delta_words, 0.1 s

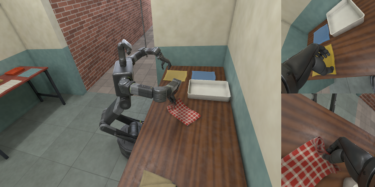R 189 939 1098, 34 91 -25, -72 42 55, 0, tips 21 36 126, 21 52 126, 3 46 125, -12 44 119, -27 49 109. L 173 782 1512, -8 100 4, -100 -8 5, 43, tips 15 -18 124, 21 -76 126, 4 -76 126, -13 -76 122, -28 -78 109. Base. Camera 986, -8 58 81, 99 13 0

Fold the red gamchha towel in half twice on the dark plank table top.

R left 22 down 3 tipnear 1 ccw 3 tipright 1t498539480i498476489m503491495r501499500l500500500 L right 0 tipaway 0 close 1t500500500i500501500m500501500r500500500l500501500 B500500500
